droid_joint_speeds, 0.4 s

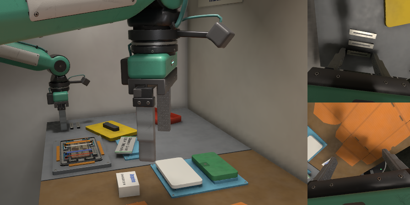R joints 41 10 -63 86 40 -97 60, 530 11 194, 0 0 -100, 0 -100 0, 110. L joints -42 12 41 95 36 -70 -13, 74 579 16, 0 0 -100, 47 -88 0, 64. Torso joints 824. Base. Camera 622 -423 353, -21 95 -24, 98 21 -3

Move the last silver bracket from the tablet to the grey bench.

[0.00, 0.00, 0.00, 0.00, 0.00, 0.00, 0.00, 0.00, -0.02, 0.00, 0.01, 0.04, 0.01, -0.03, 0.01, 0.44, 0.000, 0.000, 0.000, 0.000]
